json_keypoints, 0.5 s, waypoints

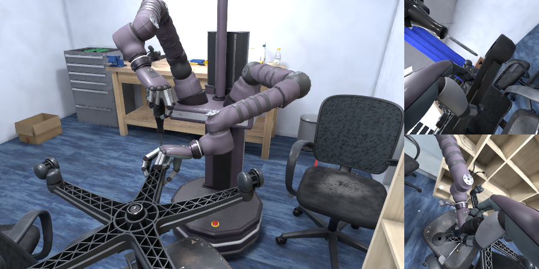R 645 -10 1080, 0 -3 -100, 29 96 -2, 28, tips 17 20 140, 23 62 141, 7 63 141, -9 37 57, -23 36 52. L 723 1 884, 46 -44 -77, -19 80 -57, 44, tips 15 -9 140, 24 -66 142, 6 -70 141, -9 -36 58, -23 -36 52. Camera 1365 404 1370, -86 -32 -41, -34 94 0
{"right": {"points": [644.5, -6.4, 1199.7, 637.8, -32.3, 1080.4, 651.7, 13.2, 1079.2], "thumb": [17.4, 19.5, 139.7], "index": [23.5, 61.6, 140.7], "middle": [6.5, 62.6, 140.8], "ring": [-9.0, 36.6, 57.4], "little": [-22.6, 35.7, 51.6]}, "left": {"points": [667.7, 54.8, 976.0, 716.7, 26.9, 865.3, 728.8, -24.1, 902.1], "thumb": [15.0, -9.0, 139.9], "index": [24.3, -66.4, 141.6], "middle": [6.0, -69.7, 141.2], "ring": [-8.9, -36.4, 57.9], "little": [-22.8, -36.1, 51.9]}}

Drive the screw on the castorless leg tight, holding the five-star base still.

{"right": {"points": [646.1, -11.7, 1191.9, 652.2, -26.4, 1071.9, 639.1, 3.1, 1072.0], "thumb": [16.4, 44.5, 132.7], "index": [21.6, 47.8, 135.8], "middle": [6.4, 50.8, 136.1], "ring": [-8.9, 36.5, 57.5], "little": [-22.6, 35.7, 51.5]}, "left": {"points": [668.1, 54.4, 976.8, 718.5, 20.9, 870.3, 727.7, -18.5, 898.3], "thumb": [13.3, -40.1, 132.9], "index": [22.2, -50.6, 136.8], "middle": [4.6, -53.6, 135.9], "ring": [-8.9, -36.5, 57.9]}}
